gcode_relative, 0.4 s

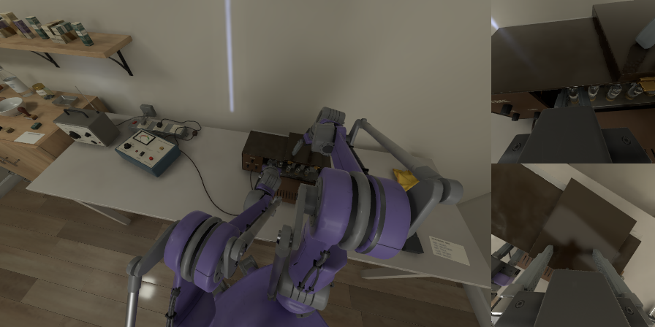R 283 -531 187, 22 -10 -97, -38 -92 1, 80. L 359 -428 93, 55 -61 -57, -74 -67 0, 17. Camera 19 -39 790, 48 -32 -82, -55 -83 0

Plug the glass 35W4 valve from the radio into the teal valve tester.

T2 G91 G1 X-24.7 Y31.9 Z13.3 A0.0 B0.0 C0.0 S0.0
